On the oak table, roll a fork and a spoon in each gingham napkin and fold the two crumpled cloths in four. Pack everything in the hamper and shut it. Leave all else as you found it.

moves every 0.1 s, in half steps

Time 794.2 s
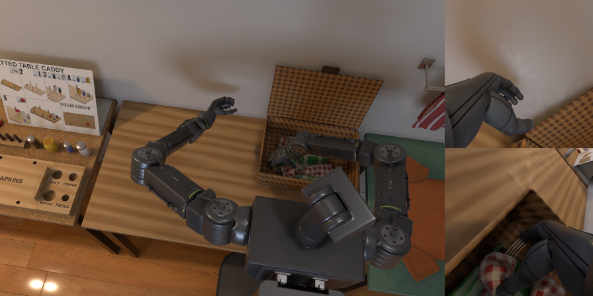C563 R566836396529596496405529513081t513492604i517587605m504587605r490588602l476586587e634755364 L515798445598505517517483403035t513484605i518437605m503437605r489436602l477434592e448753359

R512500497
R510500498
R510498498
R510498496
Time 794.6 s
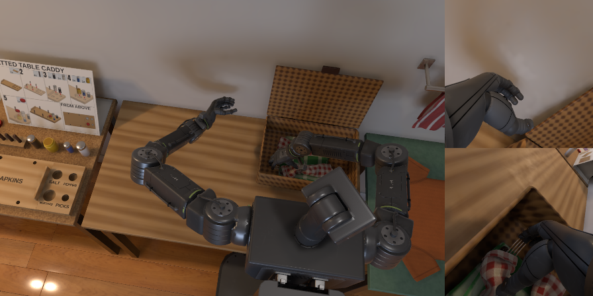C563 R568836396529596496405529513081t513492604i517587605m504587605r490588602l476586587e636755364 L515798445598505517517483403035t513484605i518437605m503437605r489436602l477434592e448753359

R512498495
R512498495
R512498497
R512498497
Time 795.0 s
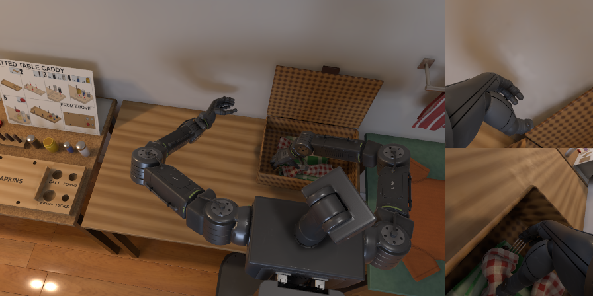C563 R569836396529596496405529513081t513492604i517587605m504588605r490588602l476586587e637755363 L515798445598505517517483403035t513484605i518437605m503437605r489436602l477434592e448753359

R510500498
R510500498
hold
R506498498
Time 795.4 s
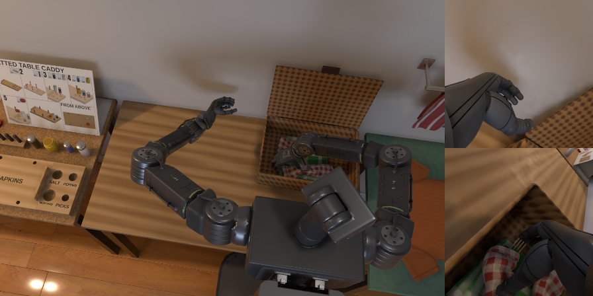C563 R571836396529596496405529513081t513492604i517587605m504588605r490588602l476586587e638755363 L515798445598505517517483403035t513484605i518437605m503437605r489436602l477434592e448753359

hold
R504498498
hold
hold
R504498496e496496504
